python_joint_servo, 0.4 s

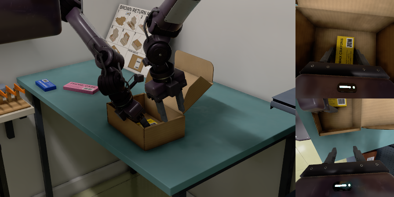R joints 89 42 -125 114 -51 -28 67, 416 -171 132, 25 0 -97, 97 -1 25, 54. L joints 53 16 -109 87 -32 -62 138, 416 -3 21, 53 1 -85, 0 -100 0, 70. Torso joints 857. Base. Camera -221 -1006 635, 50 77 -40, 83 -56 -2
right.servo_j([1.556, 0.730, -2.183, 1.997, -0.892, -0.497, 1.164])
right.gripper.move(0.054)
left.servo_j([0.918, 0.276, -1.910, 1.524, -0.561, -1.087, 2.415])
left.gripper.move(0.070)
torso.move(0.857)
base.move(0.000, 0.000, 0.000)

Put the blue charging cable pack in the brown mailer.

right.servo_j([1.555, 0.726, -2.181, 1.996, -0.895, -0.497, 1.168])
left.servo_j([0.919, 0.279, -1.914, 1.525, -0.556, -1.084, 2.413])
